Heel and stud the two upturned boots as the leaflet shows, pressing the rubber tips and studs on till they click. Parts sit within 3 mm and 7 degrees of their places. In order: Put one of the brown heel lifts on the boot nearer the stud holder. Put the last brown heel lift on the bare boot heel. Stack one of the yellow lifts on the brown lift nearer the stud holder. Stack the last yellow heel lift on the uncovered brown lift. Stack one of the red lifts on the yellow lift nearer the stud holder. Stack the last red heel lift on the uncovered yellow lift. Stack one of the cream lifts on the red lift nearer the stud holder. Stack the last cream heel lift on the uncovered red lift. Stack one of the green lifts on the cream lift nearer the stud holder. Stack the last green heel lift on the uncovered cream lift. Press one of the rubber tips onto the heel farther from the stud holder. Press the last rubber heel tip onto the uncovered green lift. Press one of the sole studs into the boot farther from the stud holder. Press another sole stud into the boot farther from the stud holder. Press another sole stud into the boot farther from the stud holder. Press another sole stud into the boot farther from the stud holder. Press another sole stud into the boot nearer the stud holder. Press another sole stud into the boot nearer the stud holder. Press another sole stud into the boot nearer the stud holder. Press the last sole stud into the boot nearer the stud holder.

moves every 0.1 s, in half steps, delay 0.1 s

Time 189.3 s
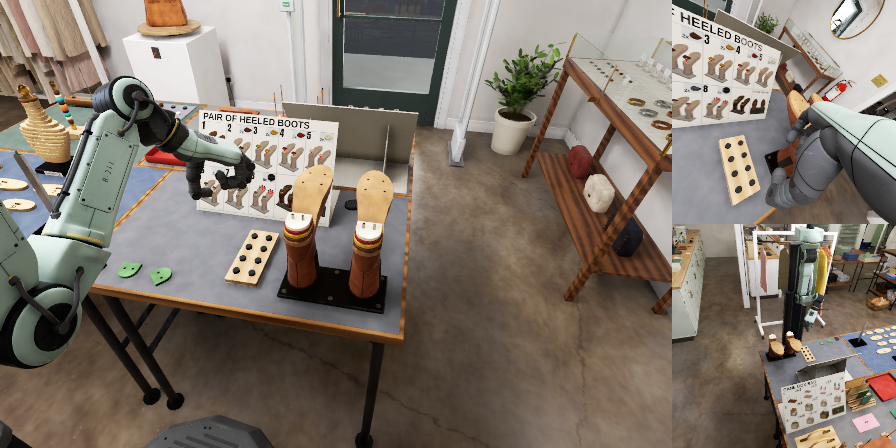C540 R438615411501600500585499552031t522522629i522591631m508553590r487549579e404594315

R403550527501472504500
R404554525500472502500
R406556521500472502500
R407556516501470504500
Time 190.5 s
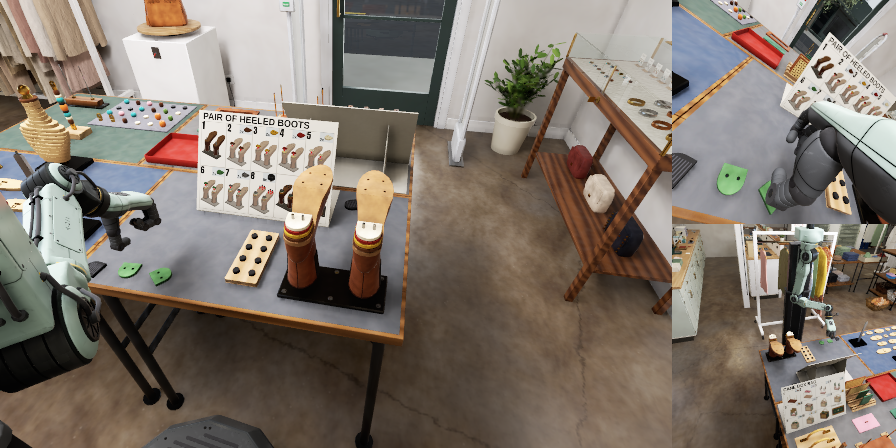C540 R377652414501600500530500595031t522522629i522591631m508553590r487549579e414593309

R438568474500470502500
R461556483500480502500
R481540492501490504500
R493524495
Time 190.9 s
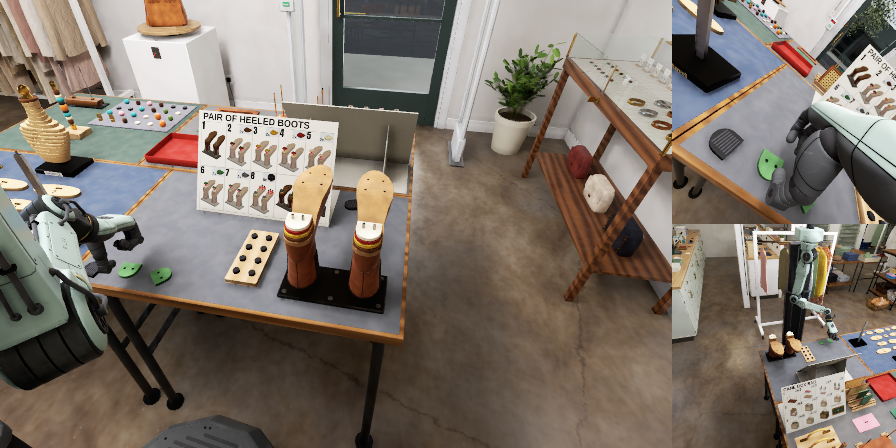C540 R366665409501600500512500599031t522522629i522591631m508553590r487549579e417593310

R497510496498498502500
hold
R500502502500500500500
hold
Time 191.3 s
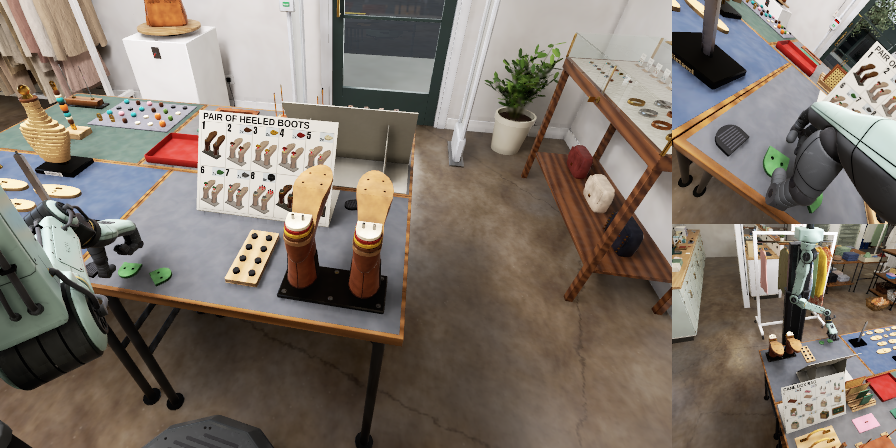C540 R366667409500600500510501599031t522522629i522591631m508553590r487549579e417593310

R498500500
hold
hold
R500518500
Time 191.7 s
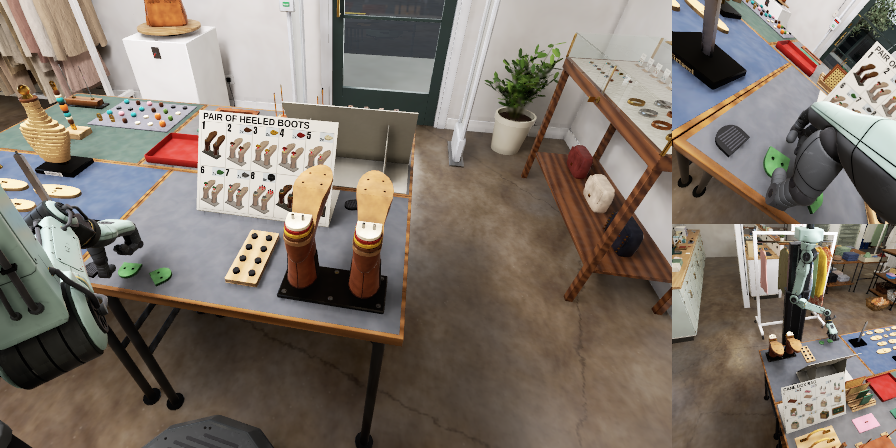C540 R365667409500600500511500599031t522522629i522591631m508553590r487549579e417593310

R500536500
R500538500
R500532500
R500520500
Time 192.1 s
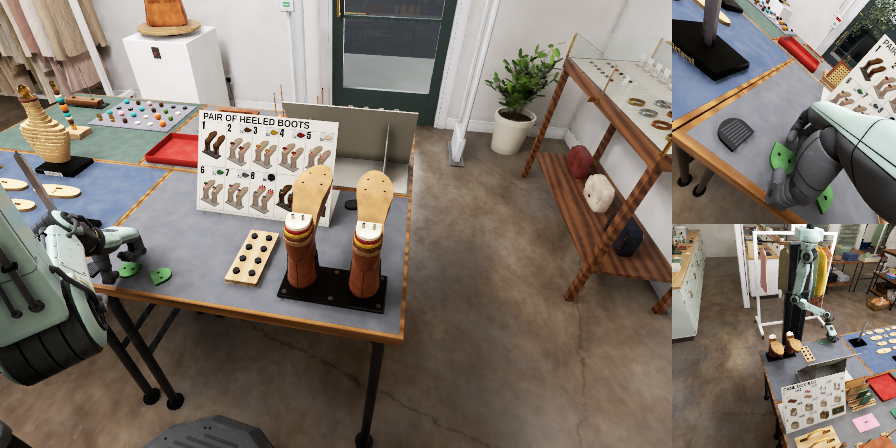C540 R365674409500600500511500599031t522522629i522591631m508553590r487549579e416593312

R500510500
hold
hold
Rt500502499i500498499
Rt500505499i500495499
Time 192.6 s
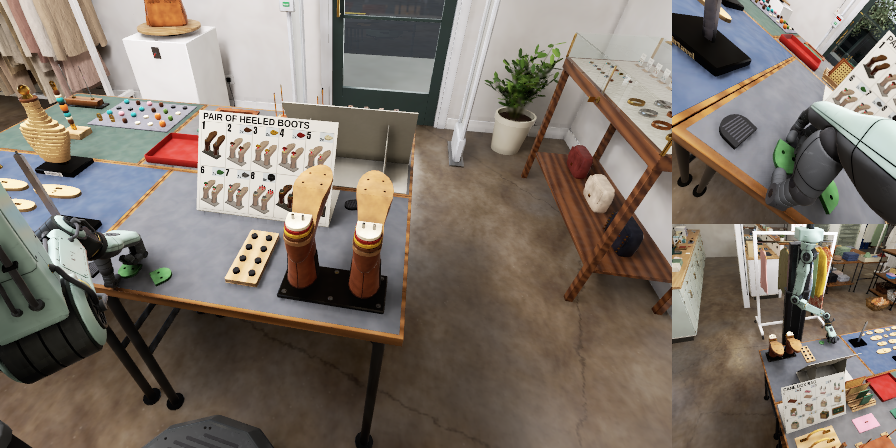C540 R365676409500600500511500599031t522522629i522591631m508553590r487549579e415593312

hold
Ri500495500
Rt500499500i500500501
Rt500502499i500498499m500500499r500500499
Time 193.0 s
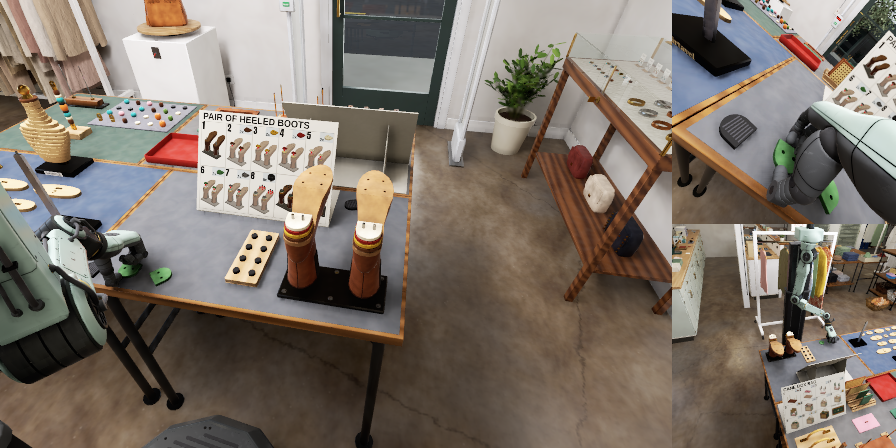C540 R365676409500600500511500599025t522525629i522586630m508553590r487549579e415593312

Rt501505499i501497499m500500496r500500497
Rt500503499r500500496
Rt501504499i501495499m500500496
Rt500505499m500500496r500500497
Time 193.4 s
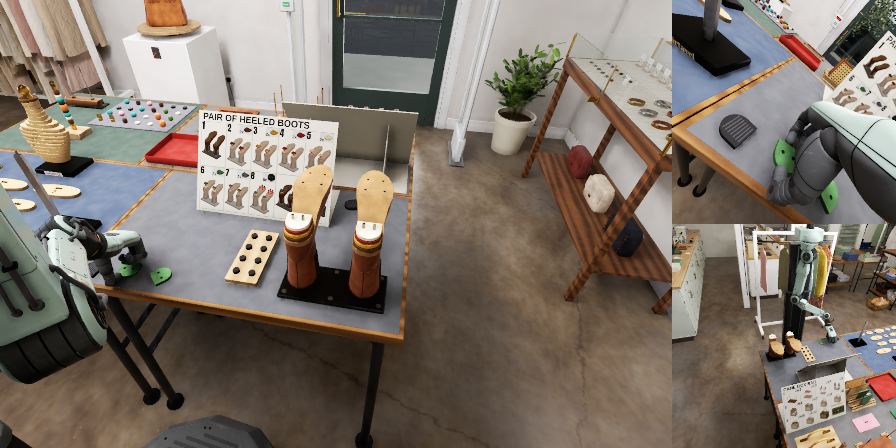C540 R365676409500600500511500599025t522526629i523586630m508553586r487549576e415593312

Ri500494499r500500497
Rt500506498i500493498m501500496r500500497
Rt501507498i501492498m501500496r500501497
hold
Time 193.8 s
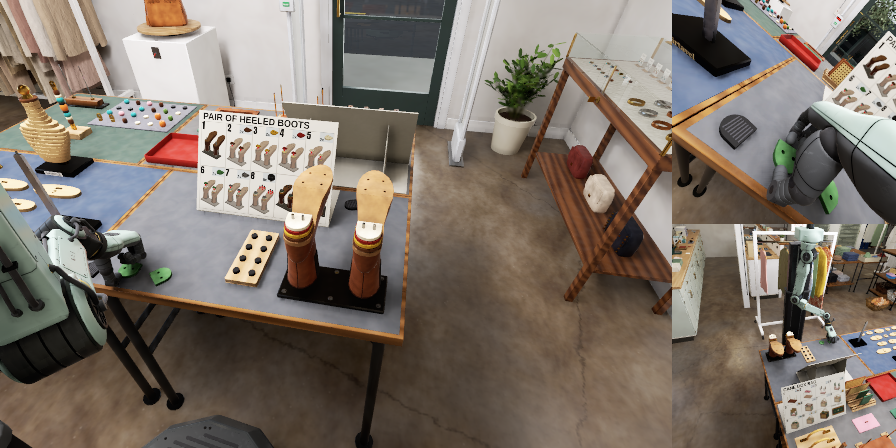C540 R365676409500600500511500599025t522526629i522586630m508553581r487549572e415593312

R502500500t500508498m500500497r500501497
R502498500
R500494500t500508498m500501497r500501498
R498490500
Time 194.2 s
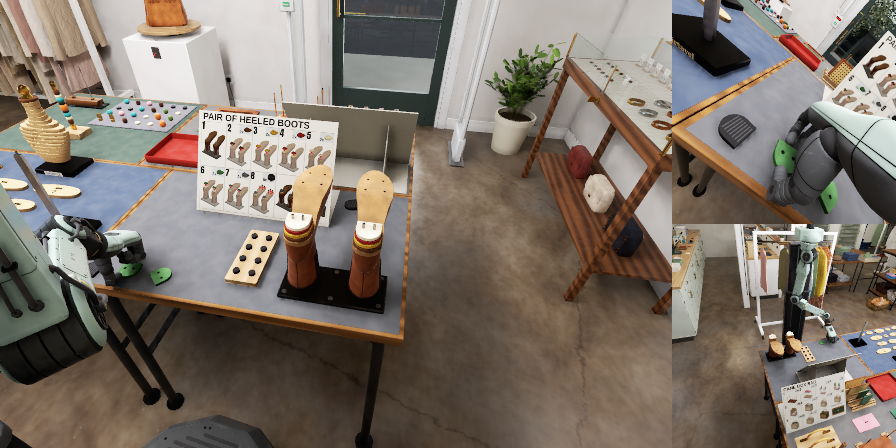C540 R366675409500600500511500599025t522526629i522586631m508553578r487550569e415593312

R500484500i501492497r500502499
R502478500
R507462507
R516446516500502500500
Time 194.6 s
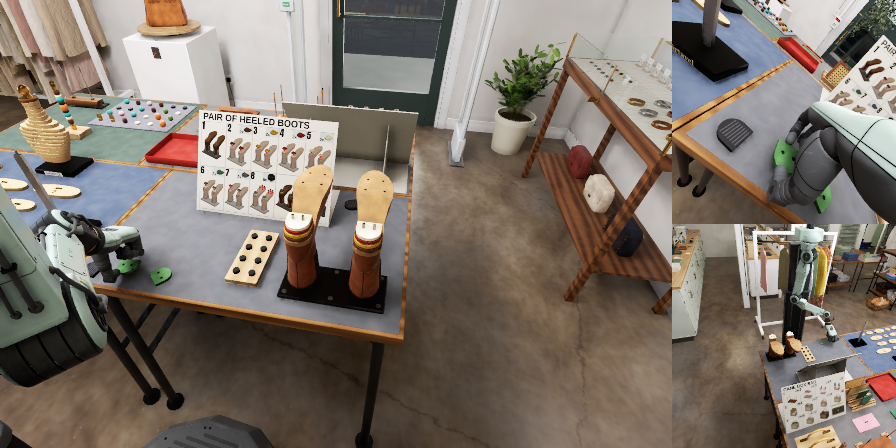C540 R366671409500600500511500599025t522526629i522586631m509554576r487552568e416593311

R534436528500504500500
R554432539500504500500
R565434546500504500500
R569438545500504498500
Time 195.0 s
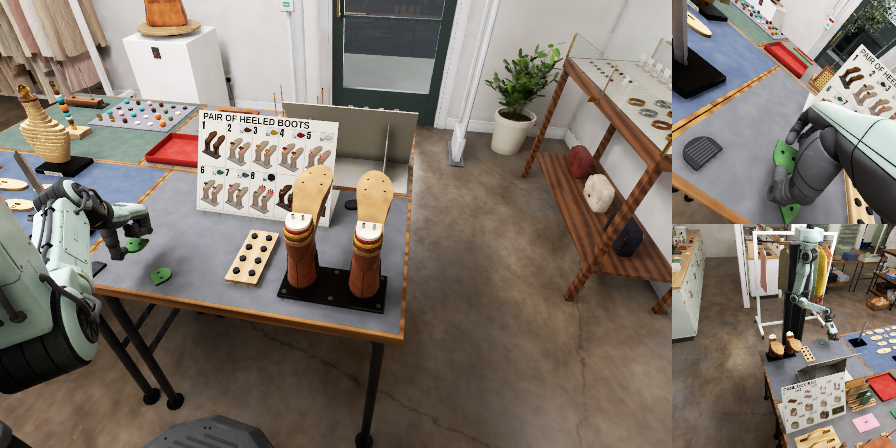C540 R375657416499600500513500599025t522526629i522586631m509554576r487552568e414593309

R574440541500504498500
R577438534502504498500
R580438526
R581440516500502498500
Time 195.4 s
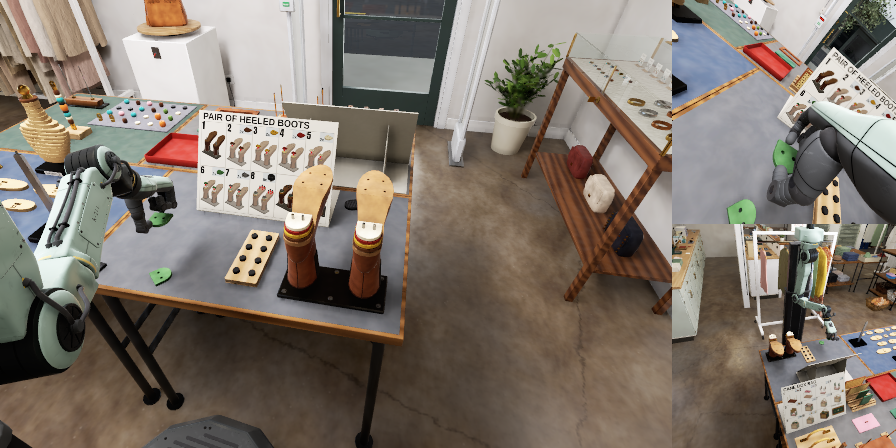C540 R391643424499600500515500599025t522526629i522586631m509554576r487552568e409593310

R583442505
R587446499500502498500
R588448490
R588450482500502498500
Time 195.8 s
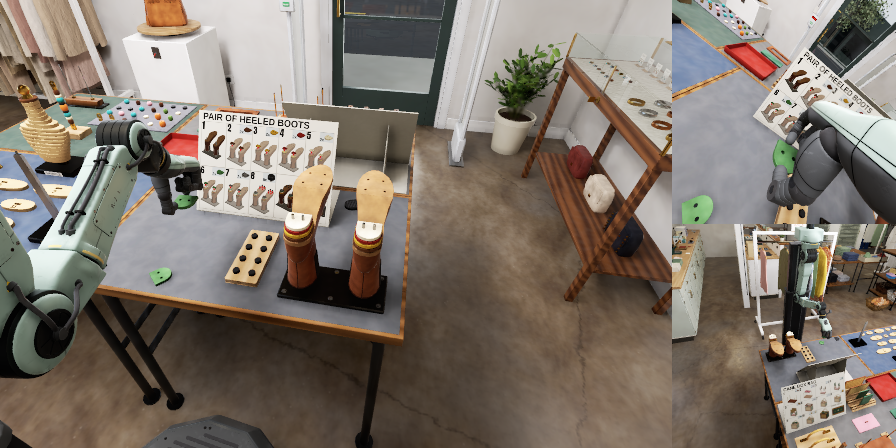C540 R410631425499600500516500599025t522526629i522586631m509554576r487552568e405594311

R589454474
R589456470500502500500
R586458466500502502500
R584460463498502502500
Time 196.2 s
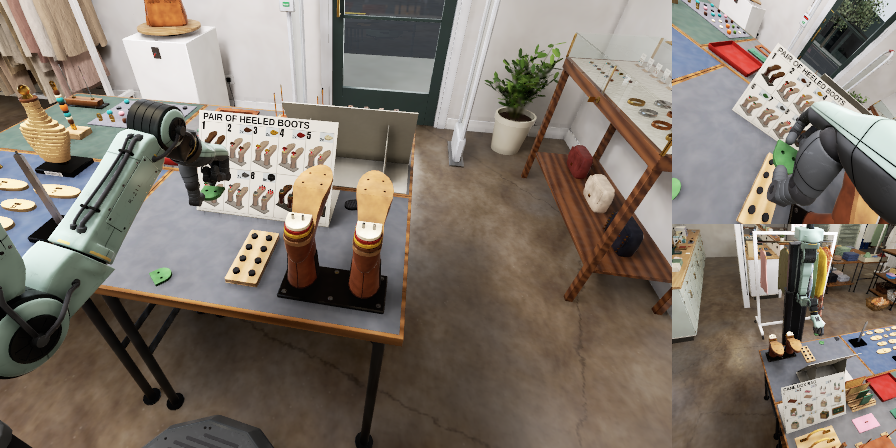C540 R430620419499600501517499598025t522526629i522586631m509554576r487552568e401594313

R582464461499502504500
R579466459499502504500
R581472459499502504500
R585478458499502504500
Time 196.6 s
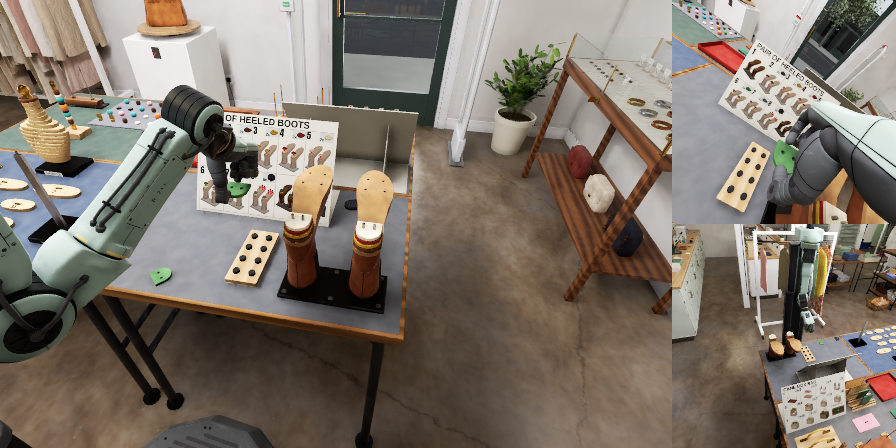C540 R447612410495600502518499598025t522526629i522586631m509554576r487552568e401594319

R591484458499502504500
R595490459499502504500
R592500462
R586512466498502500500
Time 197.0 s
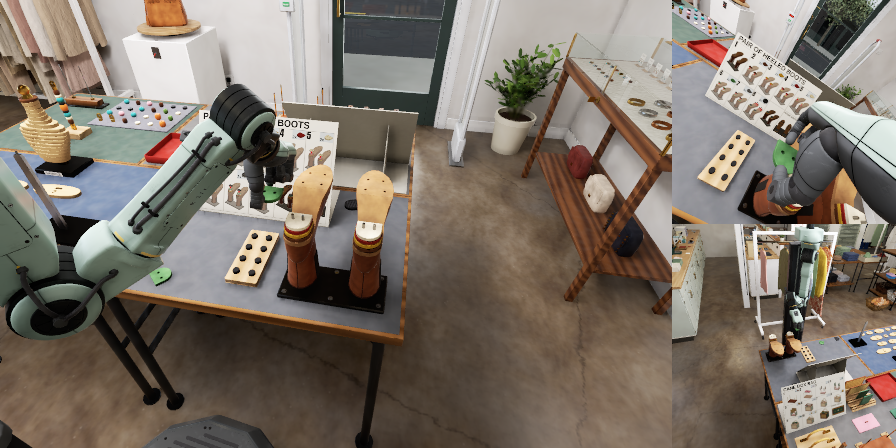C540 R467609401492600502519499598025t522526629i522586631m509554576r487552568e408595327

R563522475
R534528485
R513522494
hold
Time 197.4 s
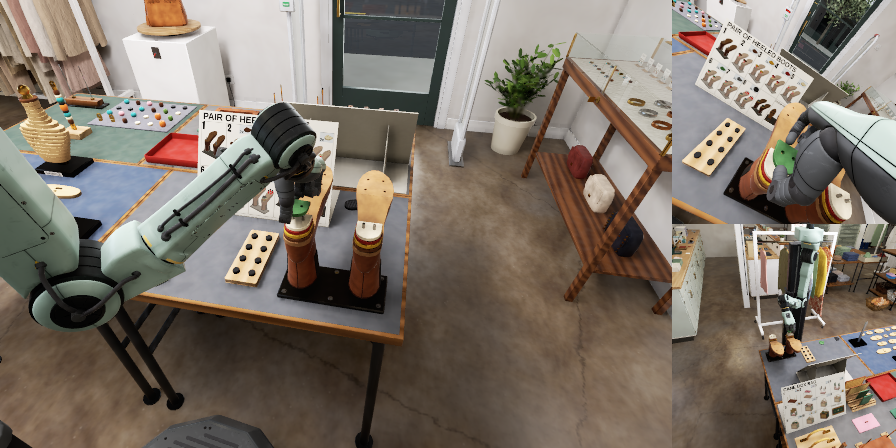C540 R479614397491600502520500598025t522526629i522586631m509554576r487552568e414594330

R500502500
hold
hold
hold
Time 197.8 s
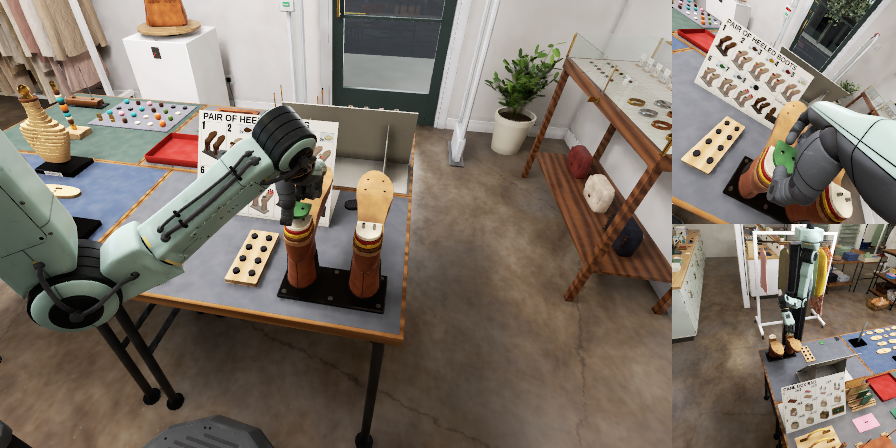C540 R479614397492600502520500598025t522526629i522586631m509554576r487552568e414594330

hold
hold
R498504500500500498500
R498508500497500496500
R496508499497500494500
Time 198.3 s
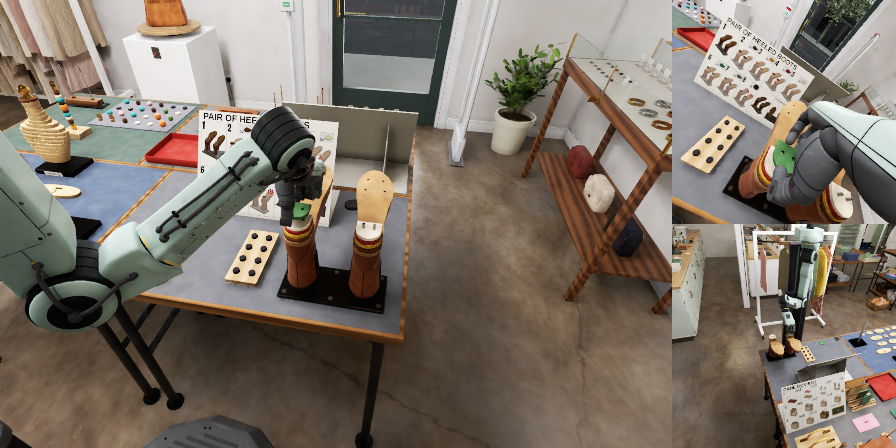C540 R479615396493600501520500598025t522526629i522586631m509554576r487552568e413594329

R496508499499500494500
R500508502
R503510504
R504510503
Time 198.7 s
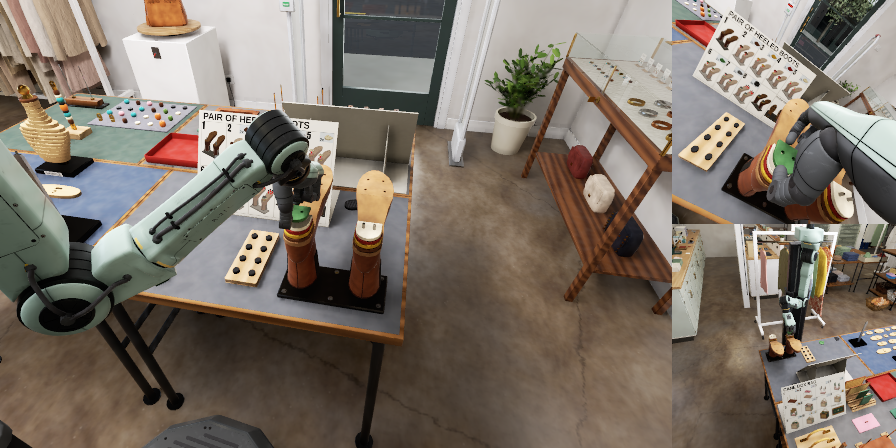C540 R479617397496600500520500598025t522526629i522586631m509554576r487552568e411595328

R502510502
R500508500
R500510500
R500510500
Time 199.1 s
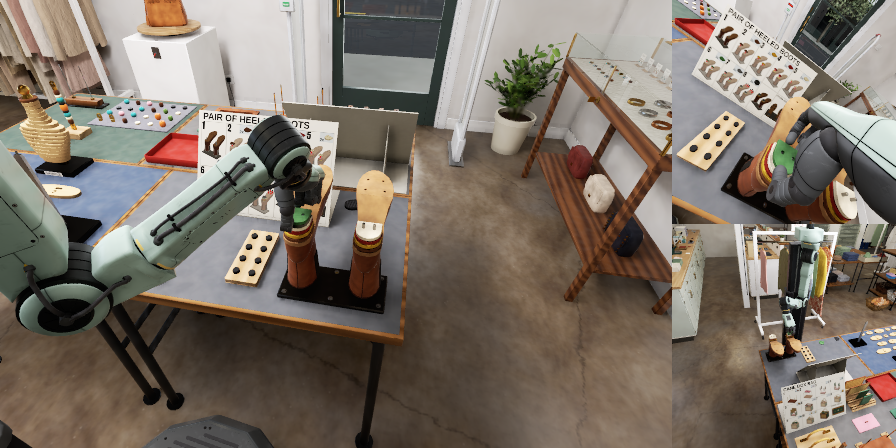C540 R479619397496600500520500598025t522526629i522586630m509554576r487552568e411595328

R500510500
hold
hold
R500500500t500507498i501494499
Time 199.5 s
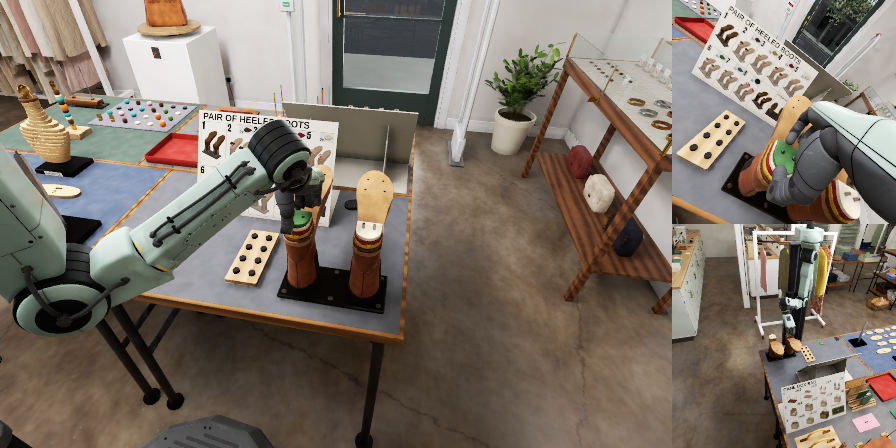C540 R479620397496600500520500598025t522526629i522586630m509554576r487552568e410595328

R500498500t500503499i500497499
R500494500t500499500i500501500
R500488500
R500480500t500498500i500501500
R496472501i500502500m500499504r500498503
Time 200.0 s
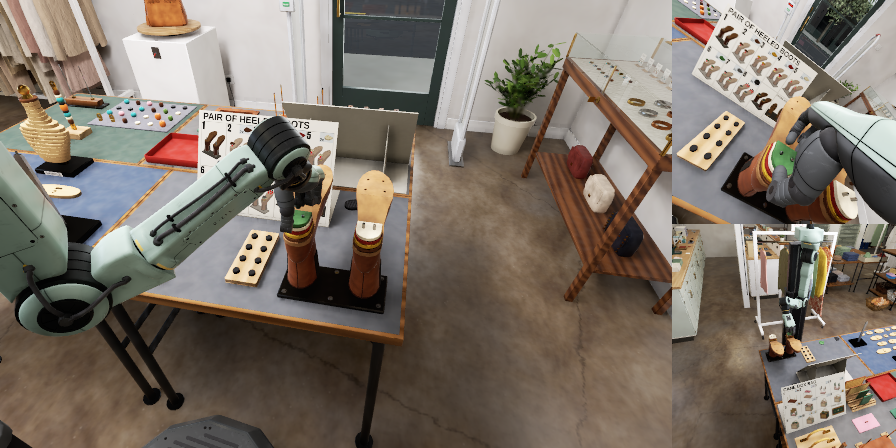C540 R479618397496600501520500598026t522525629i522587630m509554576r487552568e411595328

R484462502500498500500t499496502i499504502m500499507r500499506
R464456505500492500500t499497502i499504502m500500507r500499506
R433468509500484500500m499500507r500499507
R407490512500478500500m499500507r500498505
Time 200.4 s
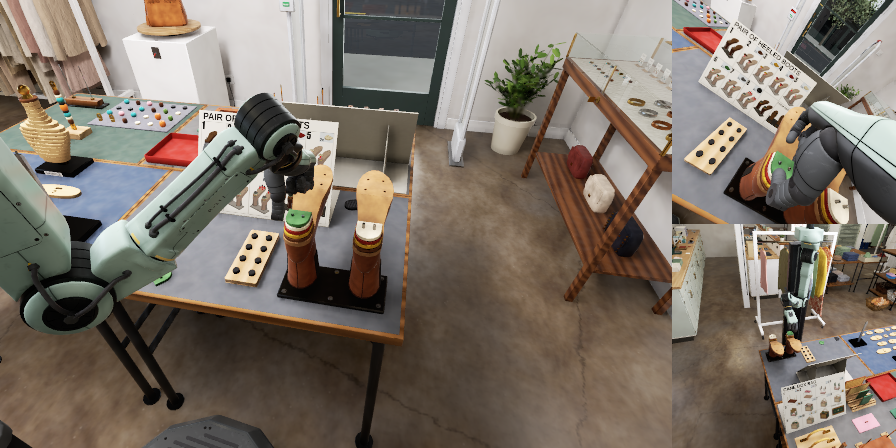C540 R474610398496600501516500599032t521521631i521591632m509553583r487550574e411595329

R397514518500474498500r500498504
R400532523500472498500m500500503r500499502
R407550528500470498500
R415562531502468498500r500500501
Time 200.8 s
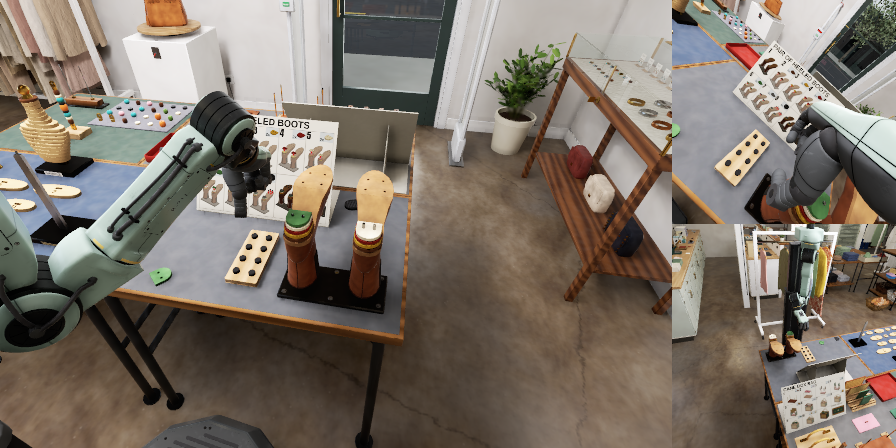C540 R452614402499600499496501600032t521521631i521591632m508553589r487548579e402595323

R419568531502466500500
R421568529502466502500
R421568525501470504500
R418568517499472508500
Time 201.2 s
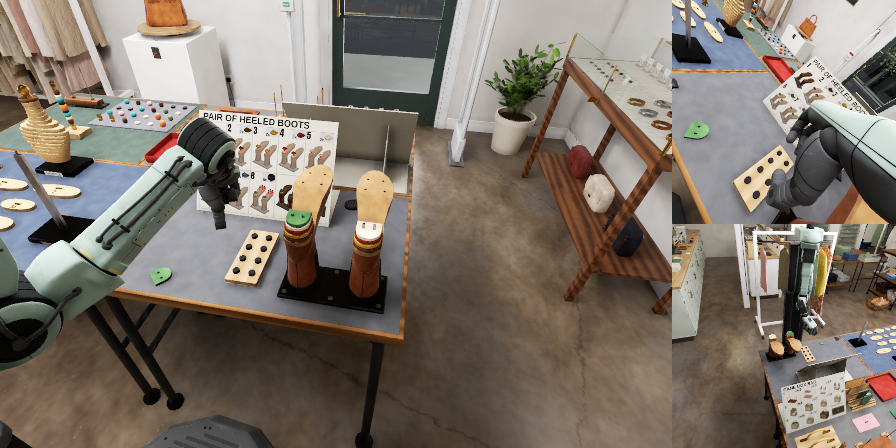C540 R434629408500600499471501596032t521521631i521591632m508553589r487548580e398594316

R418568507496474517500
R419568499493478525500
R418564493490482530500
R416562487488482528500
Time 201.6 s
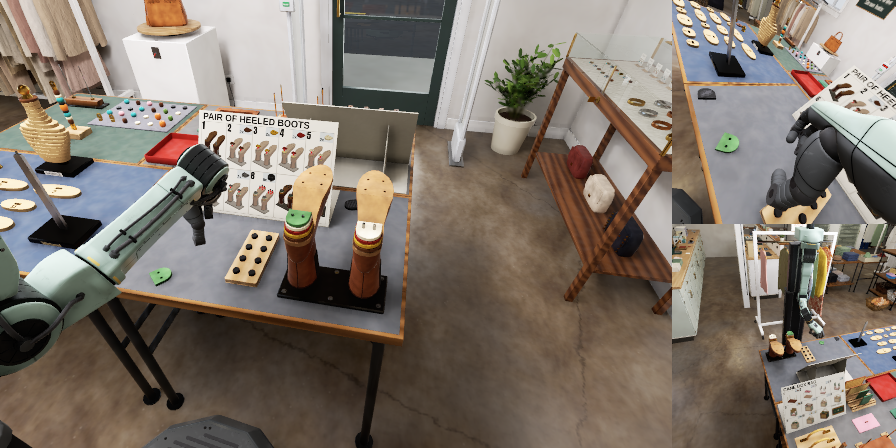C540 R415643409487599493454501589032t521521631i521591632m508553589r487548580e399594314

R413560485487482524500
R413560485490482519500
R420562486496482513500
R430562489499486506500
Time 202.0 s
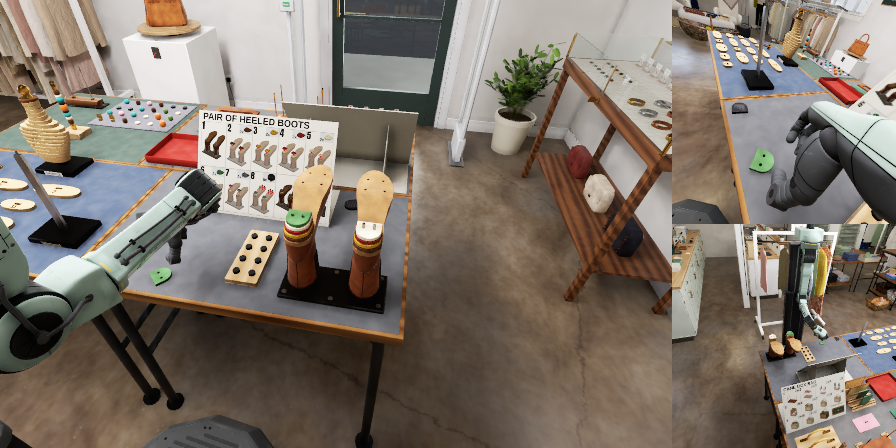C540 R396656405474595481442500581032t521521631i521591632m508553589r487548580e401594315

R455550492500492502500
R479536497
R494522499500500502500
R498510500
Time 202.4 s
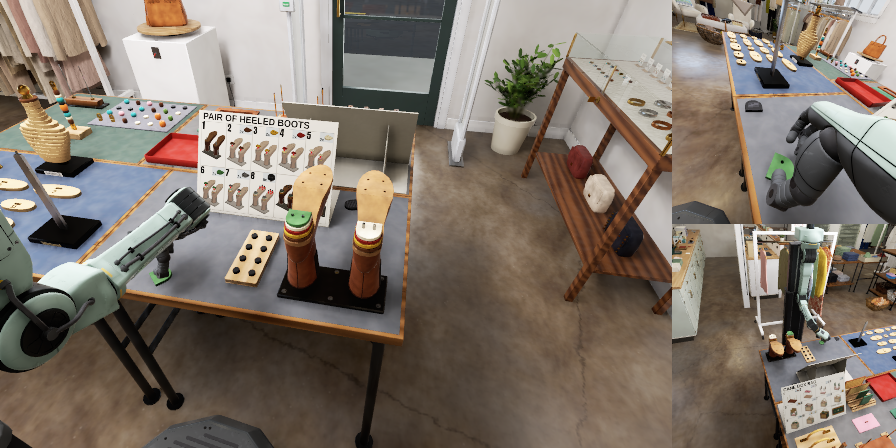C540 R388666404474594479437500578032t521521631i521591632m508553589r487548580e403594315

hold
R500502500
hold
hold
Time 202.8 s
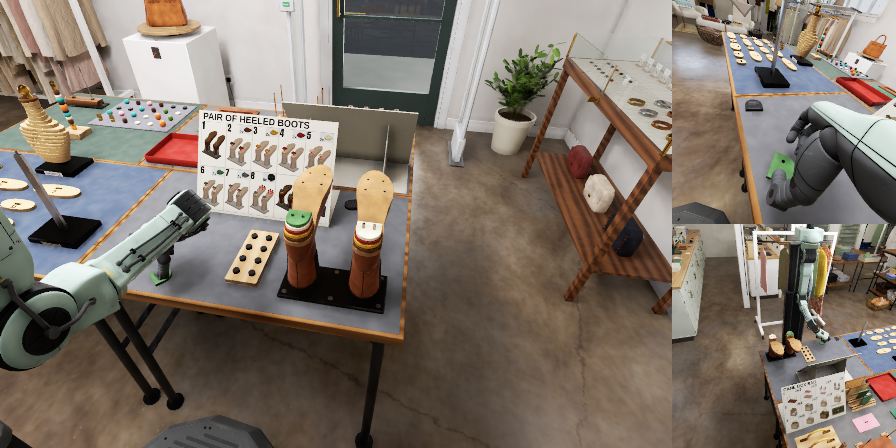C540 R388667404473594479438500578032t521521631i521591632m508553589r487548580e403594315

hold
R500518500
R500536500500498500500
R500538500
R500532500
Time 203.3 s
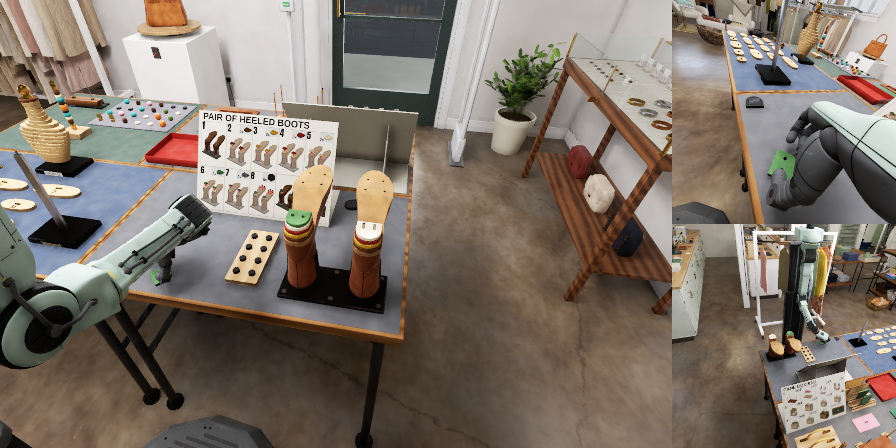C540 R387671404473594479437500578032t521521631i521591632m508553589r487548580e403594316

R500522498
R500512500502500498500
hold
hold
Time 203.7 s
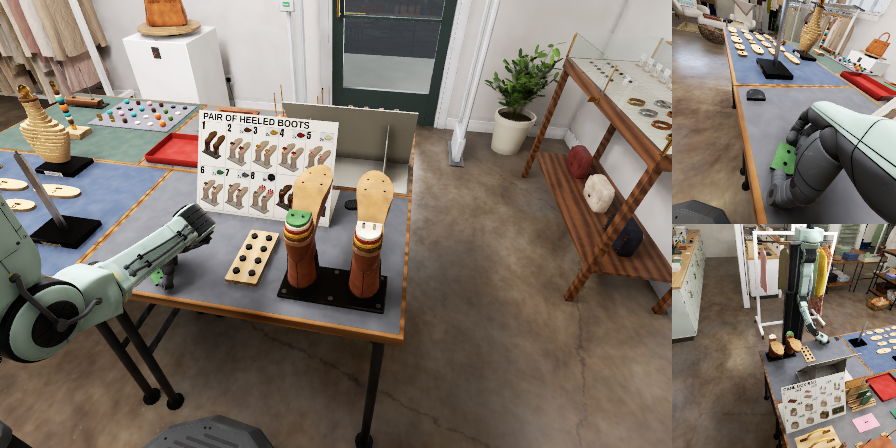C540 R387676404474594479437500577032t521521631i521591632m508553589r487548580e403594318

Rt501502498i501498498
Rt501505498i501495498
Rt501505498
Ri500496500
Rt499499501i500499500
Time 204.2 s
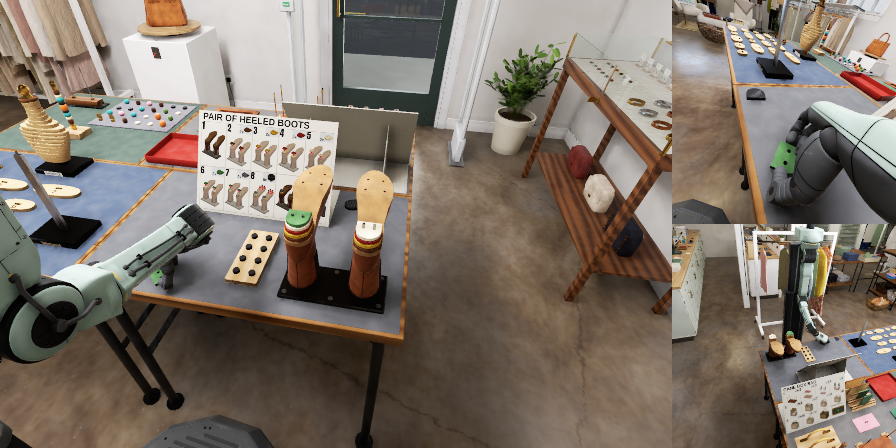C540 R387676404474594479437500577027t522525629i522587631m508553589r487548580e403594318

Rt500501500i501496498m500500498r500500498
Rm500500496r500500497
Rt501504498i501495499r500500496
Rt500505498m500500496r500500496
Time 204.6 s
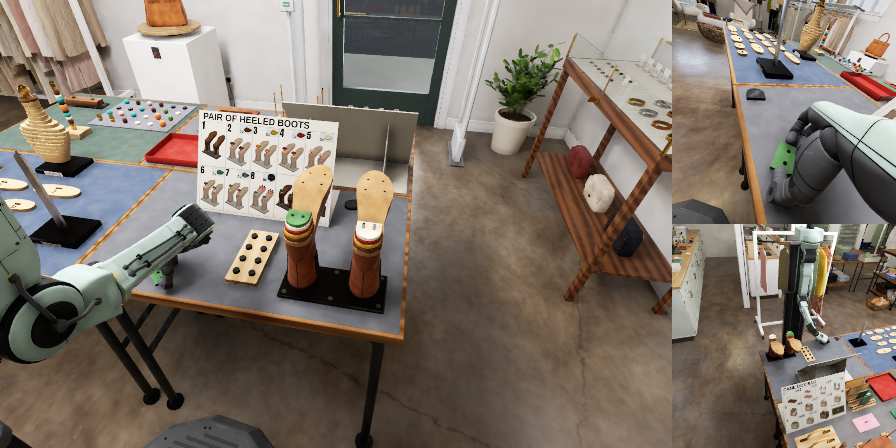C540 R388676404474594479437500577027t522524630i523586630m508553586r487548577e403594318

Rt500506498i500494499m500500496r500500497
R500502500m500500496r500501497
Rt500506498i501492498m500500496r500501497
R500500500
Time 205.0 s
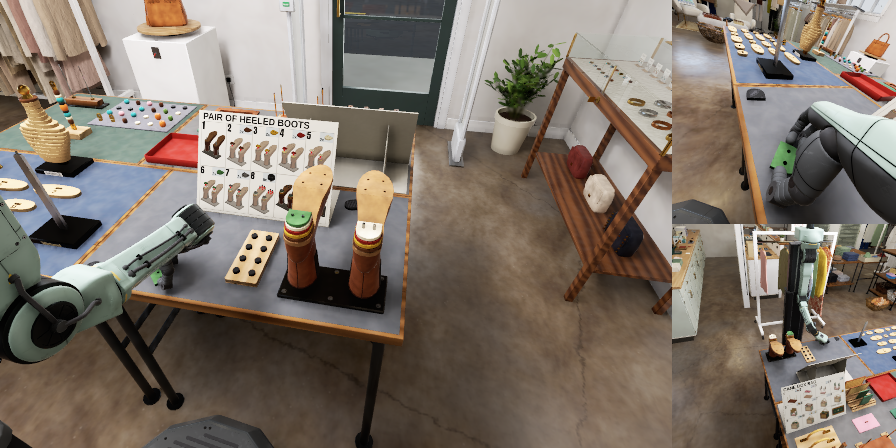C540 R387676404474594479437500577026t522524630i522587630m508553582r487549573e403594317

R500498500t500508497i501491498m500500497r500501497
R500494500m500501497r500501497
R500490500
R500486500m500501498r500501498
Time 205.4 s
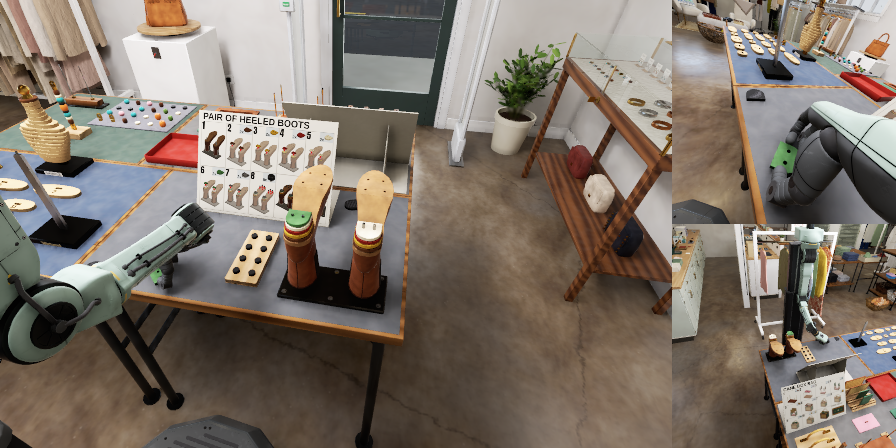C540 R388675404474594479437500578027t522525629i522587631m508554578r487550569e403594317

R502478500500502500500
R513460504500506500500
R525446509500510500500
R545436516500518500500
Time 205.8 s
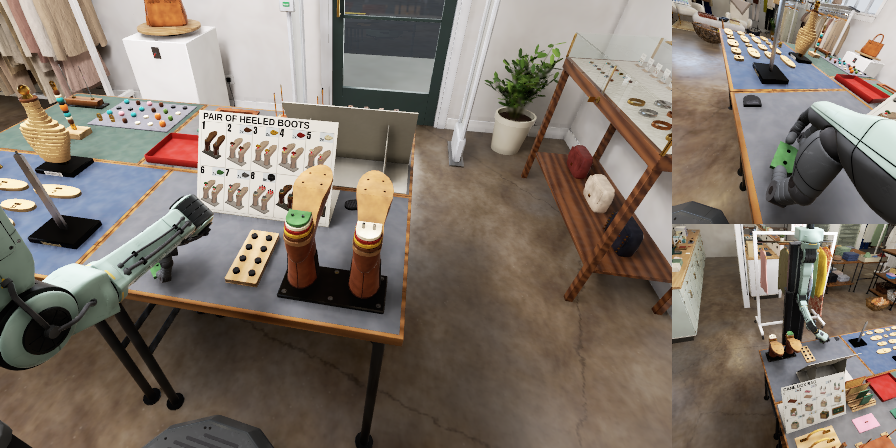C540 R390668404474594480439500580027t522525629i522587631m508554576r487551568e403594315

R563432522500526500500
R576434524502532498500
R580436526501534494500
R576440524503534490500
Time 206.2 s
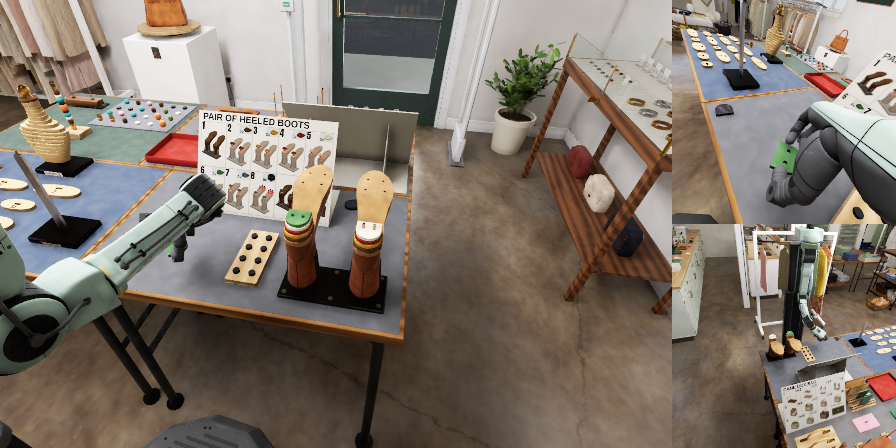C540 R404653409471595487457499590027t522525629i522587631m508554576r487551568e400594314

R572442523504534485500
R567444517502532484500
R562444514502532482500
R560446512501532480500
